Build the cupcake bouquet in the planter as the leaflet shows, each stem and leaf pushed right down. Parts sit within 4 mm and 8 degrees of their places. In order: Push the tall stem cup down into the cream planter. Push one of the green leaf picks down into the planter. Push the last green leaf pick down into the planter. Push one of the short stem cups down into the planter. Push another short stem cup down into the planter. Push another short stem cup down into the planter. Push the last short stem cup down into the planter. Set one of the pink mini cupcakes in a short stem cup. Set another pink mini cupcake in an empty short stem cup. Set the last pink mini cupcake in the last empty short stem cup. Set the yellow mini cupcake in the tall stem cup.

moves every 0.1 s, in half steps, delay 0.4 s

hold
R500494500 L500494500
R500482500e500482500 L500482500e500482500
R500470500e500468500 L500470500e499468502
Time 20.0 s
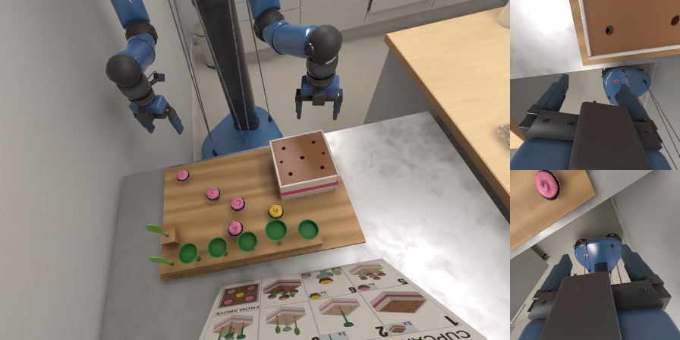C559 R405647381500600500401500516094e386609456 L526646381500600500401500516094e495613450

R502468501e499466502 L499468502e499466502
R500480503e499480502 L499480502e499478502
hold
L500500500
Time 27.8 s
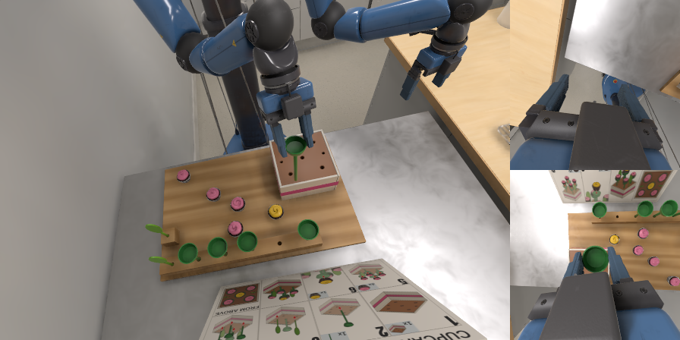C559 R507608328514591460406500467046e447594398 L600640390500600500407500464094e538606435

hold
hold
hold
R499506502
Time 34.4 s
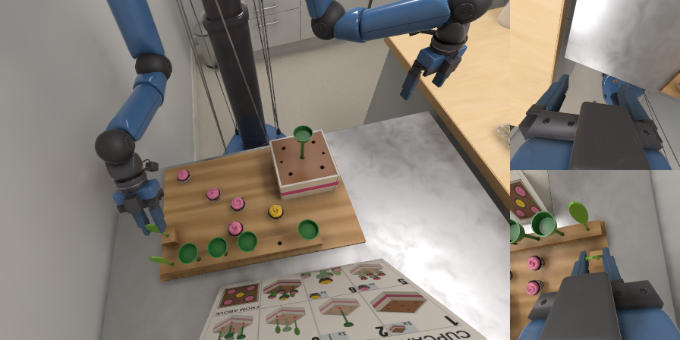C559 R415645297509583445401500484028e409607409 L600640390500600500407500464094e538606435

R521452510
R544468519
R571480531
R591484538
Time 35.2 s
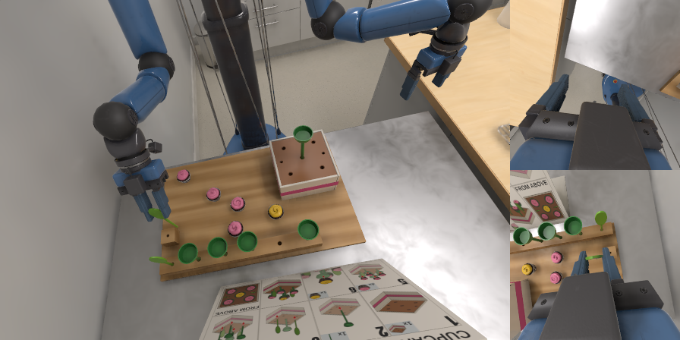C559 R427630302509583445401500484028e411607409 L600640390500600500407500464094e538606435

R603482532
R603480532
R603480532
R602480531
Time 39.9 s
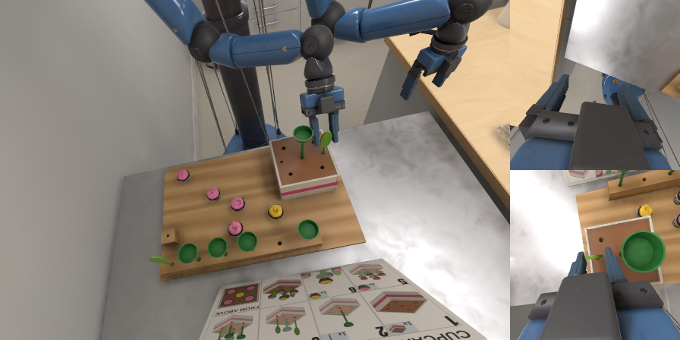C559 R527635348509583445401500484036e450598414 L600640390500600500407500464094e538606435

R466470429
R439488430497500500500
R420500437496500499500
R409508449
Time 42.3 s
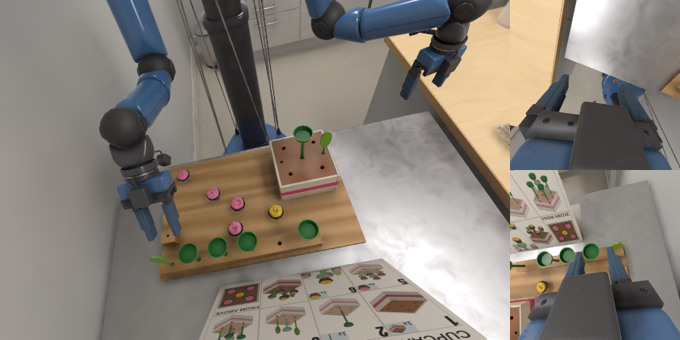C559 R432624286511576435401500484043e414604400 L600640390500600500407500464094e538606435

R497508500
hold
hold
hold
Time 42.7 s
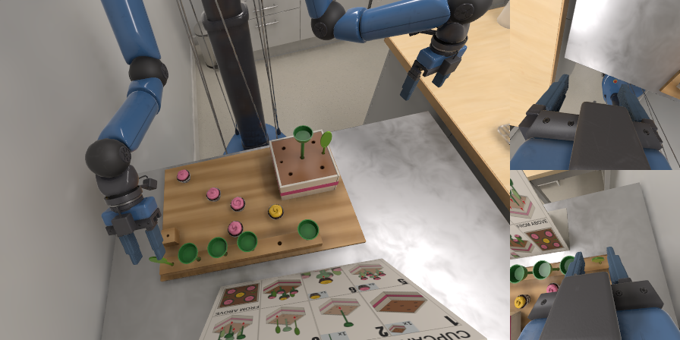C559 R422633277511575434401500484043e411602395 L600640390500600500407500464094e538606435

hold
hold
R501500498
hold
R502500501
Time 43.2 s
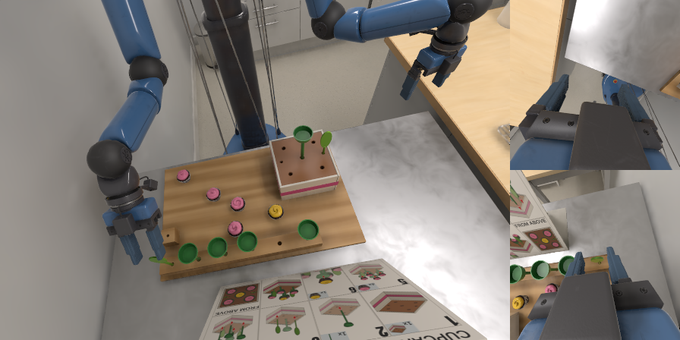C559 R422633278511574434401500484043e411602395 L600640390500600500407500464094e538606435

hold
hold
R497516500
R496532502
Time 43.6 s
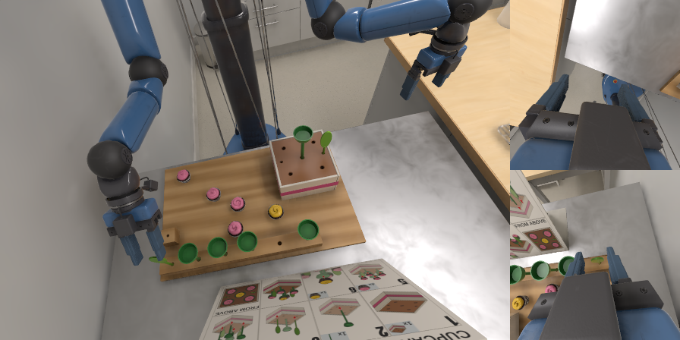C559 R422633277510574434401500484043e411602395 L600640390500600500407500464094e538606435

R497540503
R499542502
R500534500
R501524498500500500483
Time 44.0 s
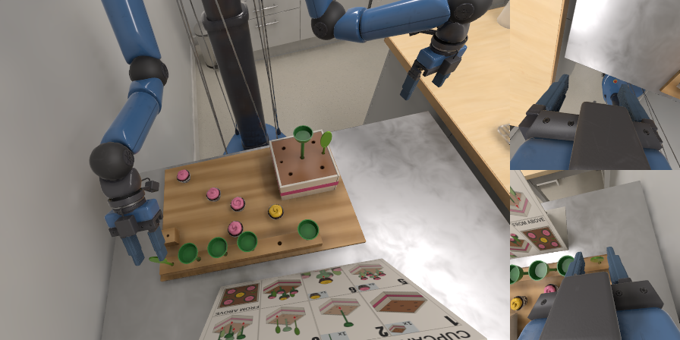C559 R422636278510574434401500484043e411602395 L600640390500600500407500464094e538606435

R500512500
hold
hold
hold
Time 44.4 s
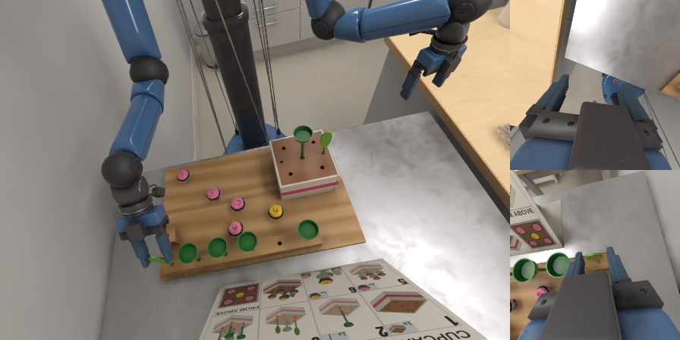C559 R422644278511574434401500484043e411603396 L600640390500600500407500464094e538606435

hold
hold
hold
R502496501
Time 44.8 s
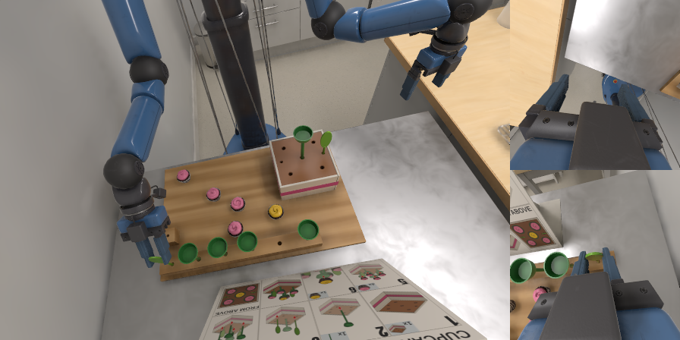C559 R422645278511574434401500484028e411603396 L600640390500600500407500464094e538606435

R502484501
R499468502
R499450502
R503440503
R515450513
R530468530
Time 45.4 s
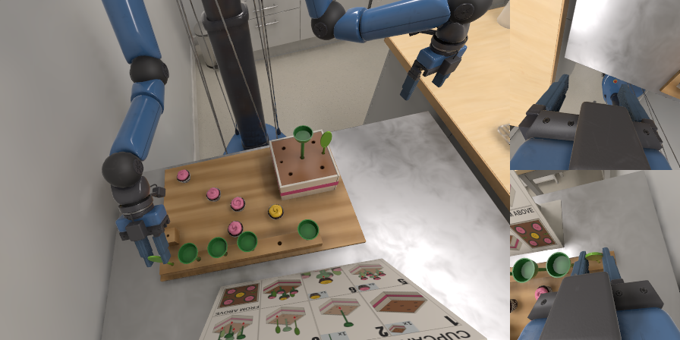C559 R422643278511574434401500484028e411603396 L600640390500600500407500464094e538606435

R548480548
R565482563
R574484568
R574486568
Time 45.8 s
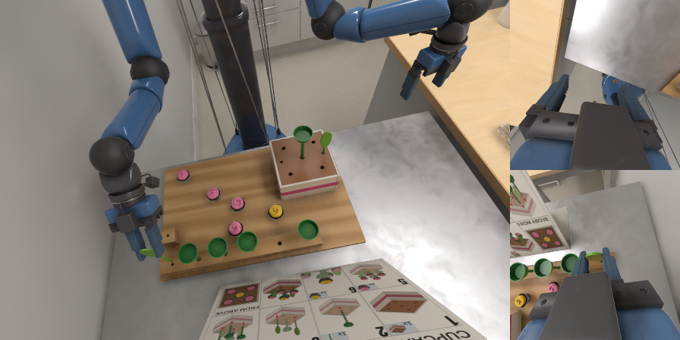C559 R424632280511575434401500484028e411603396 L600640390500600500407500464094e538606435

R574488568
R575488566
R576488565
R576488565
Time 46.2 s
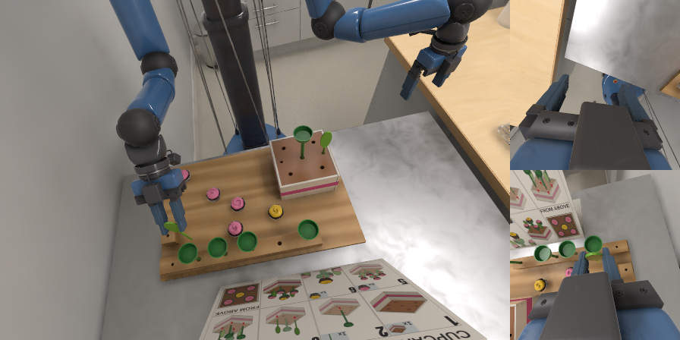C559 R438628294510574434401500484028e414606406 L600640390500600500407500464094e538606435

R576488565
R578486563
R578486563
R579484561
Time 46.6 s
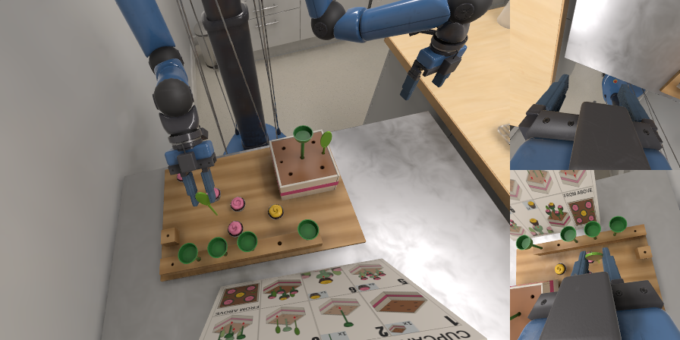C559 R455626308510574434401500484028e417608415 L600640390500600500407500464094e538606435

R577484560
R579484561
R579488561
R576494559
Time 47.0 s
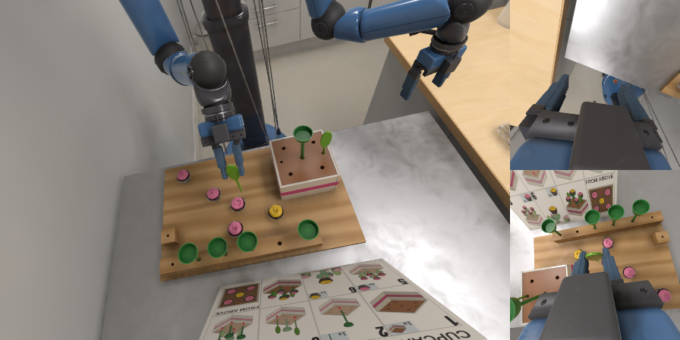C559 R472623323510574434401500484028e420609419 L600640390500600500407500464094e538606435

R562504550
R546512539
R524508521
R506502505
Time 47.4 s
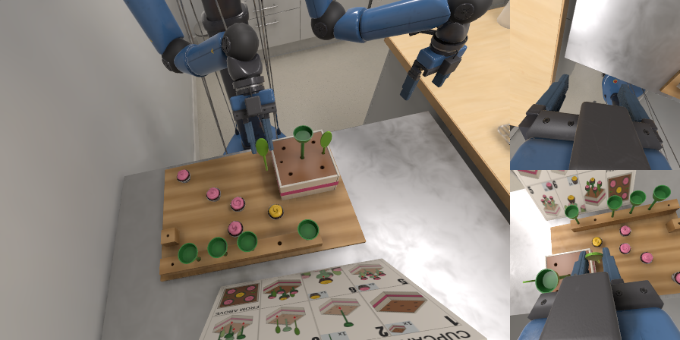C559 R490619336510574434401500484028e425608420 L600640390500600500407500464094e538606435

hold
hold
hold
R499506502
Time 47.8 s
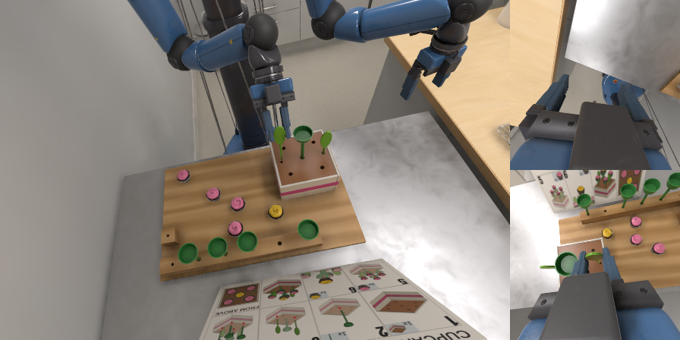C559 R498621343510574434401500484028e429608421 L600640390500600500407500464094e538606435

R497512503
R496520502
R497526500
R500540500
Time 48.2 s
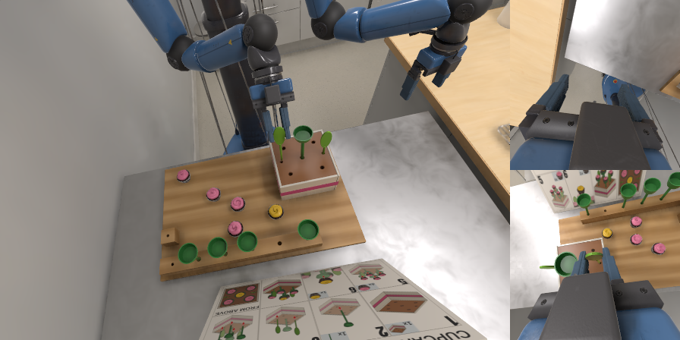C559 R498621343510574434401500484028e429608421 L600640390500600500407500464094e538606435

R500552500
R500546500
R500532500
R499516502
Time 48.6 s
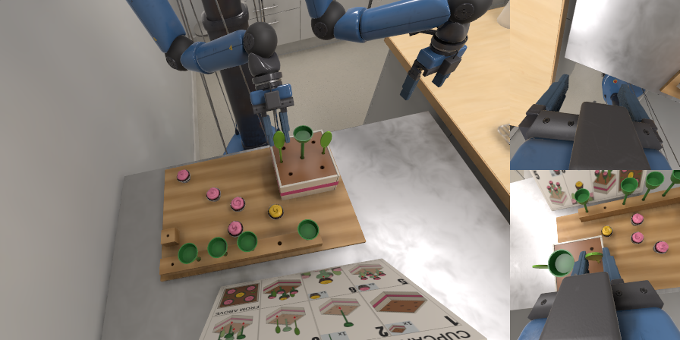C559 R497626343510574434401500484028e428608422 L600640390500600500407500464094e538606435

hold
hold
R500502500
R500502500500500500508
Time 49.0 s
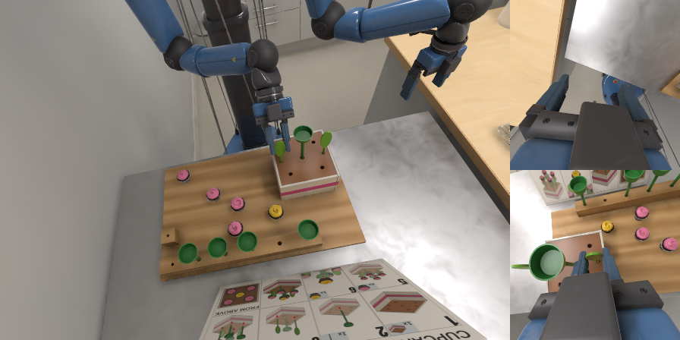C559 R497635343510574434401500484029e426609424 L600640390500600500407500464094e538606435

hold
hold
hold
R500496500
R500474500
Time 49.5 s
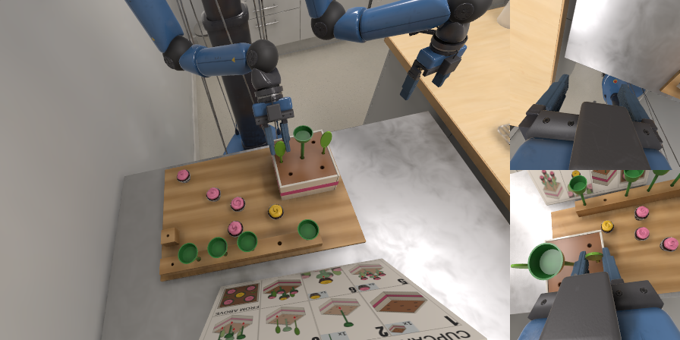C559 R497635343511574434401500484028e425609424 L600640390500600500407500464094e538606435

R500454497
R502452486506500502500
R502460467512500502500
R492480441517500501500
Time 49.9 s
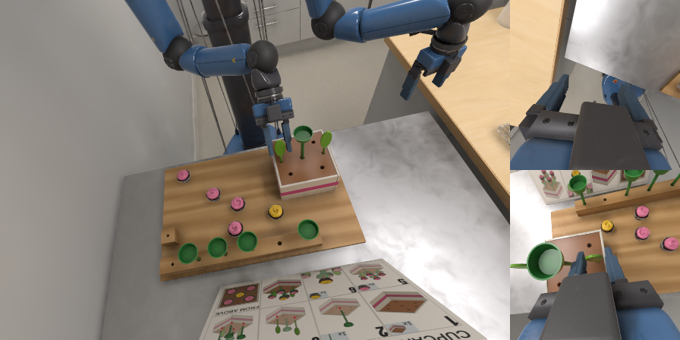C559 R497635343511574434401500484036e425609424 L600640390500600500407500464094e538606435

R478500421520500504523
R466512413520500504500
R459518415521500502500
R453522419521500502500
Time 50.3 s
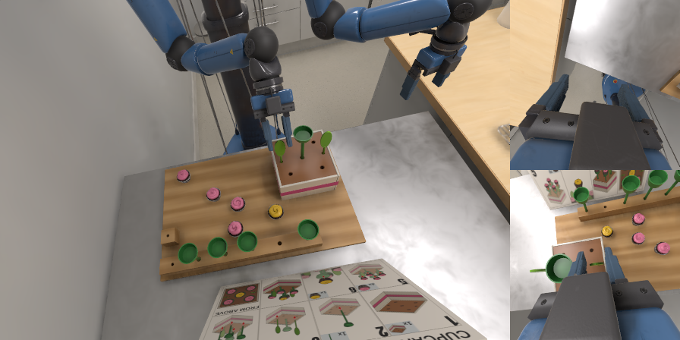C559 R498626340510577437401500484036e430607420 L600640390500600500407500464094e538606435

R453522419520500504500
R458524420522500505500
R459524418523500504500
R462524418521500502500
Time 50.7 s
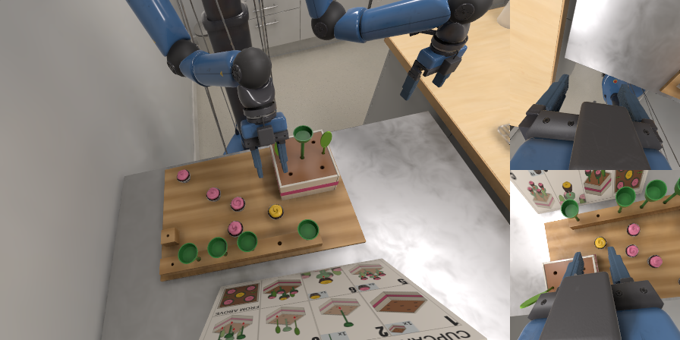C559 R491628321508586450401500484054e435603406 L600640390500600500407500464094e538606435

R468522418520500504500
R476518430517500504500
R481514448512502502500
R491508474507502501500
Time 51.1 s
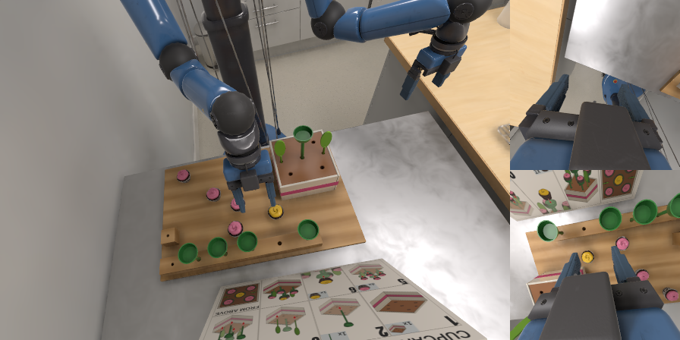C559 R481634303506594466401500484059e437594390 L600640390500600500407500464094e538606435

hold
hold
hold
hold
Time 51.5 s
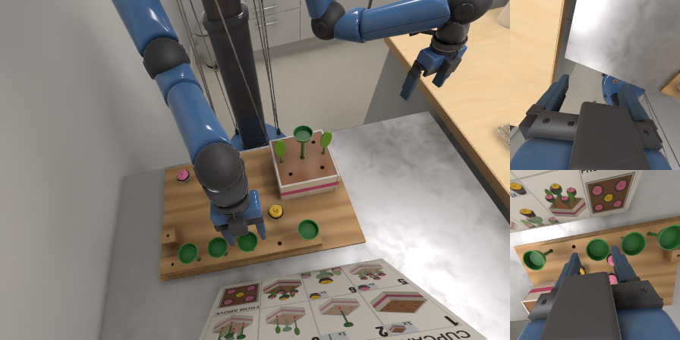C559 R476638288503598478401500484059e439579372 L600640390500600500407500464094e538606435

hold
R497510500
R496520502498498499500
R497526503
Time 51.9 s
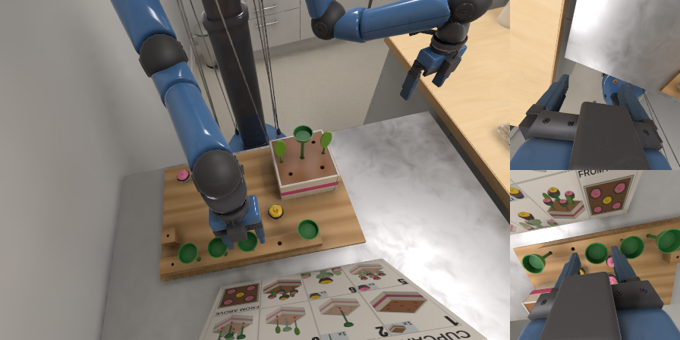C559 R475638287503598480401500485059e439577371 L600640390500600500407500464094e538606435

R499528502
R500522500
R500514497500500500485
R500508500
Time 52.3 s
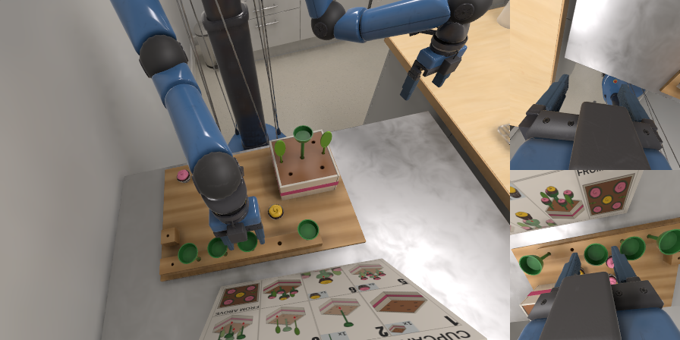C559 R475641287504598479401500484059e439578371 L600640390500600500407500464094e538606435

hold
hold
hold
hold
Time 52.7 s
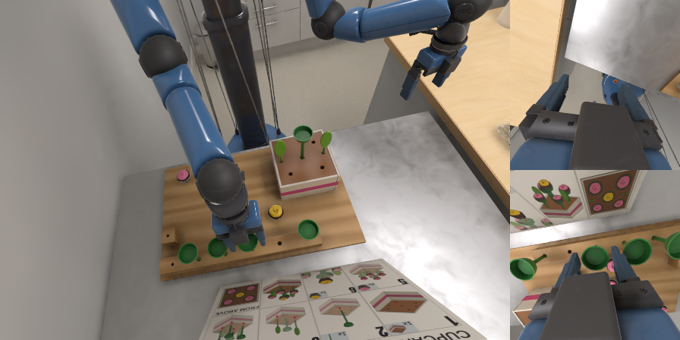C559 R475646287504598479401500484059e439577371 L600640390500600500407500464094e538606435

hold
hold
R500496500
R500484500
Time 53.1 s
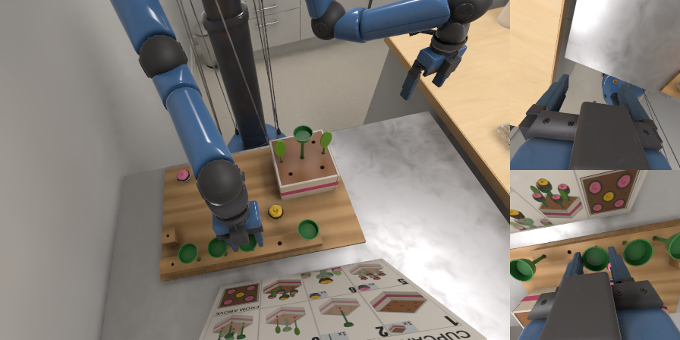C559 R475646287504598479401500484048e439578371 L600640390500600500407500464094e538606435

R499468502
R499450502
R503440503
R516446516500496500500
R533458533500492500500
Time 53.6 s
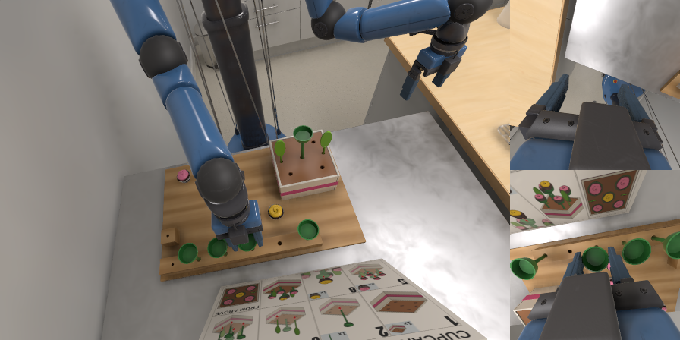C559 R475644287504598479401500484047e439578371 L600640390500600500407500464094e538606435

R551466551502490501500
R567468567502488501500
R574468573500486500500
R574472573500484500500
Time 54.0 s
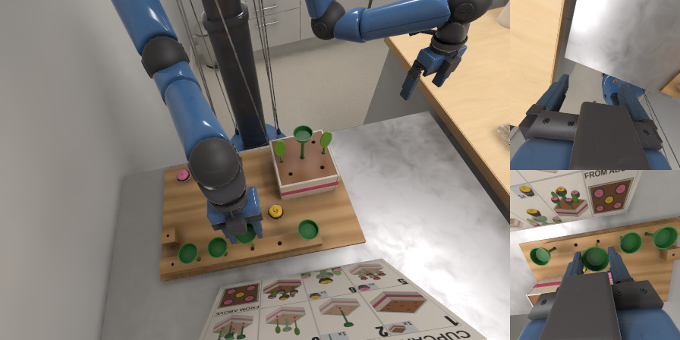C559 R477632290504598479402501482047e439579373 L600640390500600500407500464094e538606435

R574474573500484500500
R573480575500486500500
R575482576500486500500
R576484575502486501500
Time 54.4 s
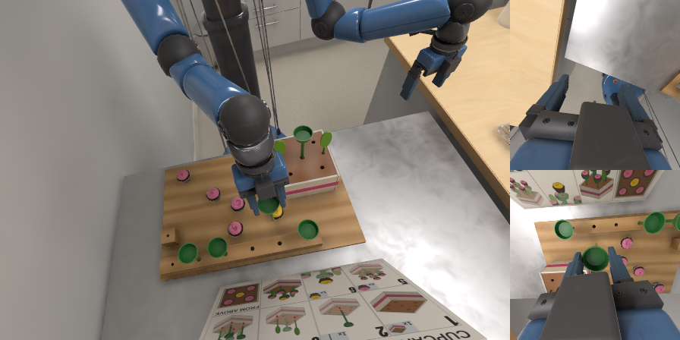C559 R492625304506598480404500472047e444584380 L600640390500600500407500464094e538606435

R576492575502486501500
R574498573501486498500
R563506561501488498500
R548512546500490500500
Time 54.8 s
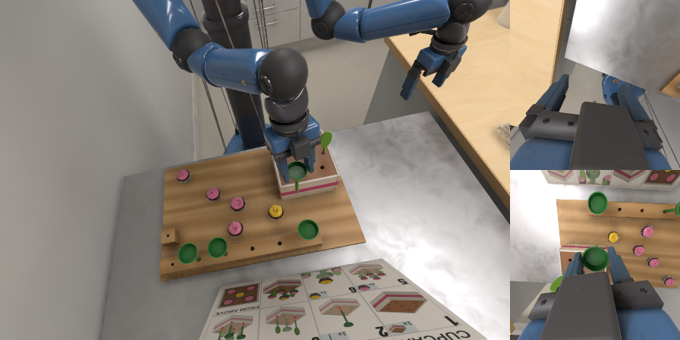C559 R508621320508598480408500461047e451586387 L600640390500600500407500464094e538606435

R525508523
R506502508
hold
hold
